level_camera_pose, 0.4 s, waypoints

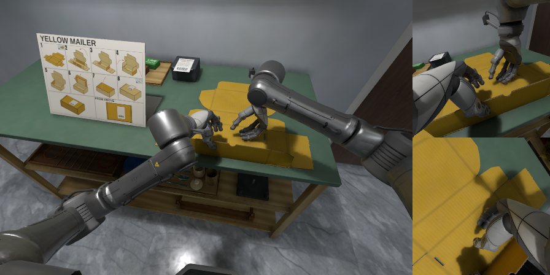R 120 530 491, -66 75 -2, 75 66 3, 32, tips 15 26 134, 24 75 136, 7 73 135, -11 76 131. L 34 494 425, 44 90 5, -17 14 -98, 55, tips 13 -15 134, 25 -85 135, 6 -86 135, -11 -86 131. Base. Camera 563, 0 76 65, 100 0 0
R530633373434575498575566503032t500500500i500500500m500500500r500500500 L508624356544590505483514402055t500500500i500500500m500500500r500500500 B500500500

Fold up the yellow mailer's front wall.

R530634372433574497574567503040i501500499m499517502 L510629366542590495483502401037t502490500m500501500
